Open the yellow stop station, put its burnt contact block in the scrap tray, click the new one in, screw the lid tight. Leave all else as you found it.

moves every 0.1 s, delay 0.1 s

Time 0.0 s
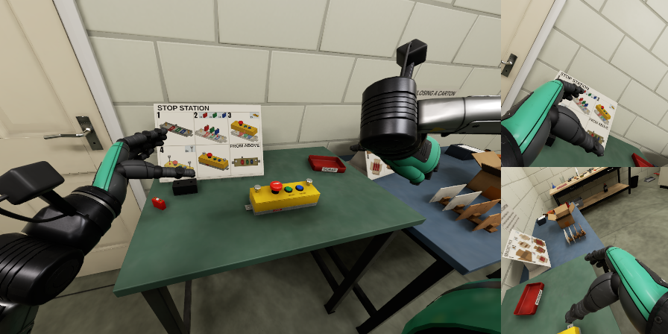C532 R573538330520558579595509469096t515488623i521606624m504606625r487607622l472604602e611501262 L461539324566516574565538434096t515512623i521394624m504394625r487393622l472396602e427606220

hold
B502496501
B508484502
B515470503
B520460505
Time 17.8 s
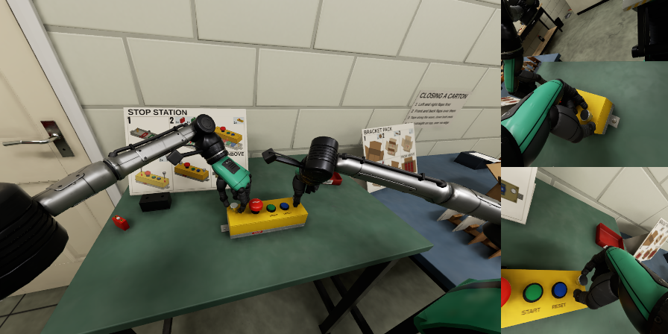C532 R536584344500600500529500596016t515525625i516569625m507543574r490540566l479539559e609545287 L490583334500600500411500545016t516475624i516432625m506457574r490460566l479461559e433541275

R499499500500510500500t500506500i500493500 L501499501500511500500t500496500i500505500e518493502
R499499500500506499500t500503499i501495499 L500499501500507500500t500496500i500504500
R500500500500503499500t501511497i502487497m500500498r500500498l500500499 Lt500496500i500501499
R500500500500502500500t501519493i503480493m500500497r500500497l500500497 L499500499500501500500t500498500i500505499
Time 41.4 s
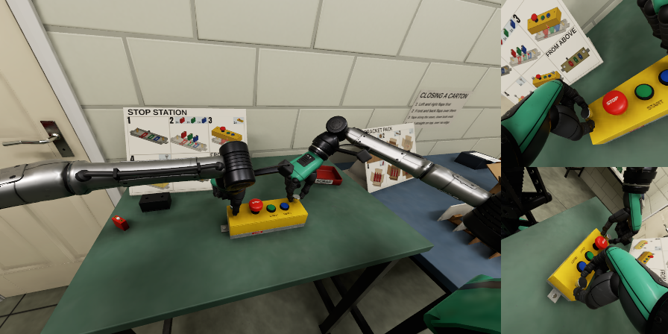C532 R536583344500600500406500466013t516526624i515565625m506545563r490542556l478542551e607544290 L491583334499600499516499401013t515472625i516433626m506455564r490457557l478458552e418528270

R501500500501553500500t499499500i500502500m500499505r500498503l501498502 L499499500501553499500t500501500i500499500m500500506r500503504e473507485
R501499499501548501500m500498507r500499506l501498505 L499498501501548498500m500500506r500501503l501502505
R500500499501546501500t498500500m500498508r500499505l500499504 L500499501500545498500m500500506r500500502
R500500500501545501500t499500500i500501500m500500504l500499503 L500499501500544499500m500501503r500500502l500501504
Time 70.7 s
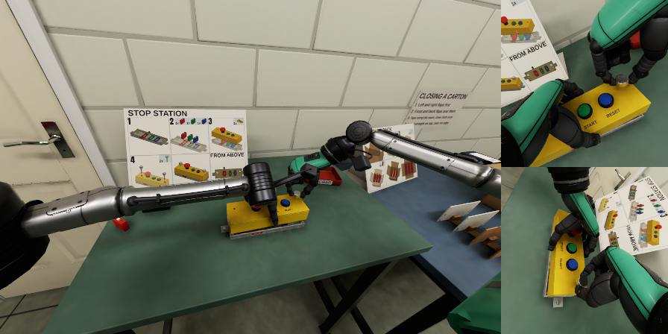C532 R536580344499600500402499520007t516532624i516563626m506545563r490543555l478542550e615538279 L516588338530595507522500402069t516496625i521412625m504412625r487413622l472412609e429539274

Rt500498500i500501500 Lt500466495i500520498l500502500
Rt500499500i500502500 Lt500462494i500522498m500508499r501505500
Rt500498500i500502500
Rt500496500i500504499m500499504r500498504l500499503 Lt500464494i500521498
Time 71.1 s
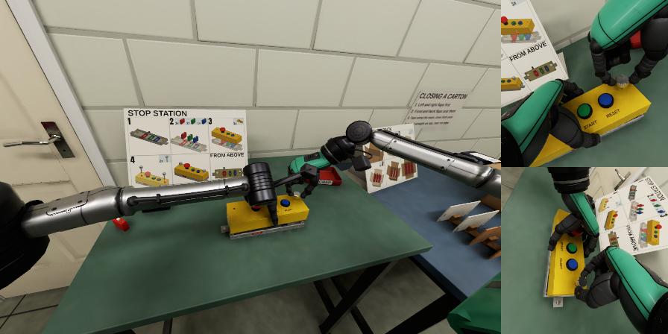C532 R536580344499600500402499520011t515529624i516565626m506545563r490543555l478542550e615538278 L516589338530595507522500402068t516496624i521412625m504412625r487413622l472413608e429539274

Rt500496500m500499506 Lt500465495i500520498
Rr500498507l501498506
Rm500500506r500500504l500499503 Lt499468496i500519498m500507499r500504500
R500495500i499500500m500500503r500500504l501498504 Lt499470497i500517499m500506500
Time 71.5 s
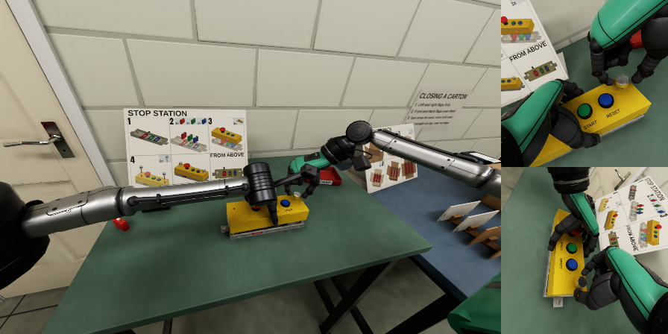C532 R536580344499600500402499520016t515525624i516569625m506544568r490541561l478540555e615538279 L516589338530595507522500402068t515496624i521412625m504412625r488413622l472413608e429539274

R500486499r500500502l501499503 Lt499472497
R504476500m500500502r500500502 Lt499473498i500516500
R511469502r500500502l500500502 Li500516499
R515468503m500500502
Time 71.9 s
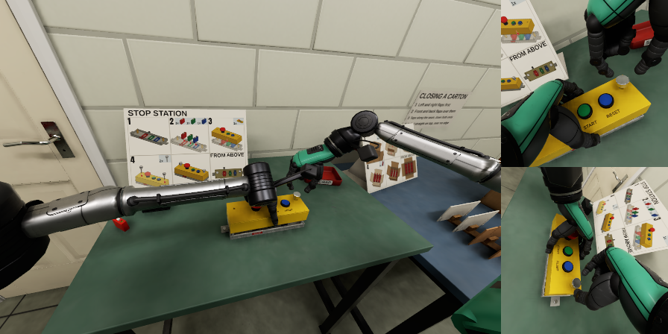C532 R537572344499600500402499520016t515525624i515569625m506543571r490541564l479539558e615537279 L516589338530595507522500402069t515496624i521412625m504412626r487413622l472413608e429539274

R517472503m500500502r500499501 Lt500465495i500519498m501507499
R513480502m500500502r500499501 L500492499t501461494i500521498m501508499r501505500
R506491501 L500481499t502460494
R501498500 L497472498l499501501
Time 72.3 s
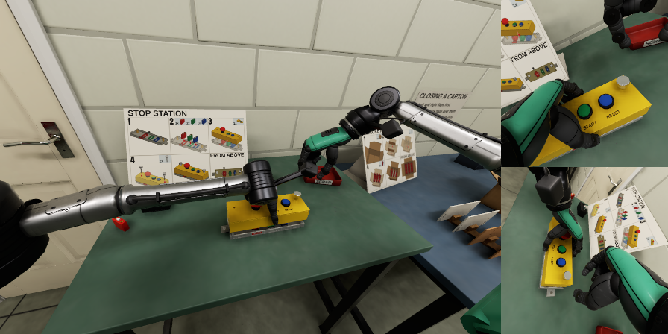C532 R543562346499600501402499520016t515525624i515569625m506543574r490540566l478539559e615536278 L516586337530595507522500402068t515496624i521413625m505413625r488413622l472413608e429539274

L491469495t502462494m500508499
L480473489t501463495i499520498l499502501e478486493
L465484480t501465495i499519498m500507499r500504500l500501500e463490486
L455493475t500467496i500518499e454497480
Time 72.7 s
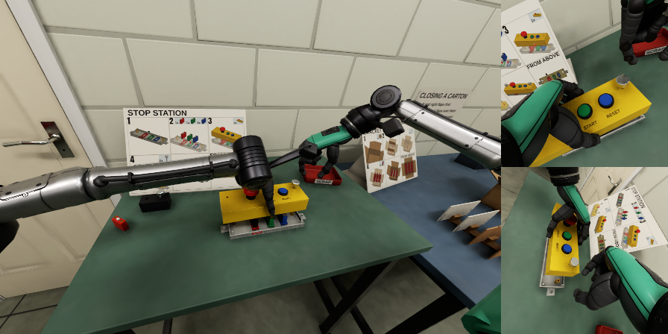C532 R544562346499600500402499520016t515525624i515569625m506543574r490540566l478539559e615536278 L510575334530595507522500402068t515496624i521413625m504413625r488413622l472413609e424533273

L451496473t500468496m500506499e451499474
L451497472t500469497i500517499l500501500e452501470
L452496472e455499466
L452498472499501500500e458501462
